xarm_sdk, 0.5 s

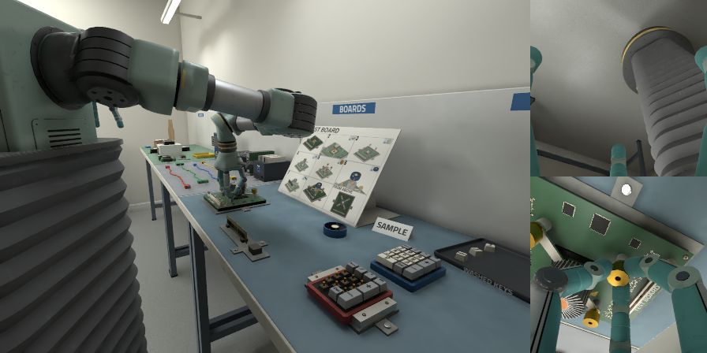R 441 -346 49, 14 -2 -99, -41 91 -7, 14, tips 0 -15 146, 14 6 145, -11 9 145. L 444 90 282, 0 0 -100, 0 -100 0, 142, tips 0 82 147, 71 -41 147, -71 -41 147. Base. Camera -410 -475 300, 97 1 -22, 1 -100 -1
right.set_servo_cartesian([440.8, -345.9, 49.4, -175.9, 6.8, -155.5])
right.set_gripper_position(84)
right.move_thumb(0.0, -15.0, 146.0)
right.move_index(14.3, 6.2, 145.4)
right.move_middle(-11.0, 9.4, 145.5)
left.set_servo_cartesian([444.4, 90.4, 282.5, -179.9, 0.1, 0.1])
left.set_gripper_position(850)
left.move_thumb(0.0, 82.0, 146.6)
left.move_index(71.1, -41.1, 146.5)
left.move_middle(-71.1, -41.0, 146.5)
base.move(0.0, 0.0, 0.0)

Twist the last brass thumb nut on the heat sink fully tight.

right.set_servo_cartesian([437.4, -345.9, 49.2, -175.8, 6.5, -168.5])
right.set_gripper_position(0)
right.move_thumb(0.0, 6.1, 134.1)
right.move_index(-11.8, -5.5, 128.5)
right.move_middle(10.8, -9.7, 127.6)
left.set_servo_cartesian([443.9, 90.1, 282.7, -179.9, 0.1, 0.1])
base.move(0.0, -0.1, 0.0)
